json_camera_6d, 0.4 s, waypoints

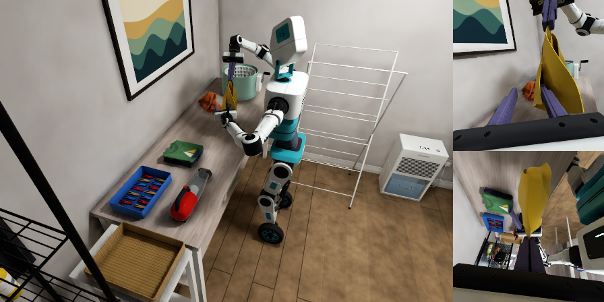R 23 -443 1658, -14 98 -15, 98 12 -16, 2. L -36 -291 1704, -20 -55 81, 98 -13 15, 56. Base. Camera 1111, 0 -78 -62
{"right": {"position": [0.023, -0.443, 1.658], "rotation": [0.135, 0.170, 0.976, 0.981, 0.118, -0.156], "gripper": 0.002}, "left": {"position": [-0.036, -0.291, 1.704], "rotation": [-0.021, -0.822, -0.569, 0.980, -0.130, 0.152], "gripper": 0.056}, "base": [0.000, 0.000, 0.000]}

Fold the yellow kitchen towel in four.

{"right": {"position": [0.023, -0.443, 1.658], "rotation": [0.136, 0.170, 0.976, 0.981, 0.118, -0.157], "gripper": 0.004}, "left": {"position": [-0.036, -0.291, 1.704], "rotation": [-0.021, -0.822, -0.569, 0.980, -0.130, 0.152], "gripper": 0.056}, "base": [0.000, 0.000, 0.000]}
